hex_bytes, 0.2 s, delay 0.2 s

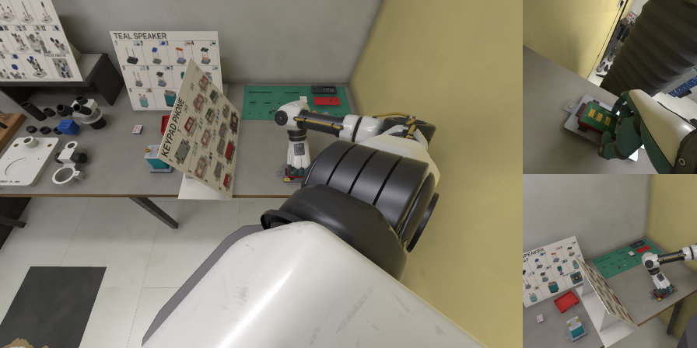R 158 669 395, 18 98 -2, -2 -1 -100, 24, tips 16 20 106, 16 74 108, 6 44 70, -10 40 62, -22 39 56. Base. Head -50 60. Camera 684, 0 87 50, 100 0 0

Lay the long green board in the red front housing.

800800800800800800C46800800800800800800800800800800800800800800800800800800800800
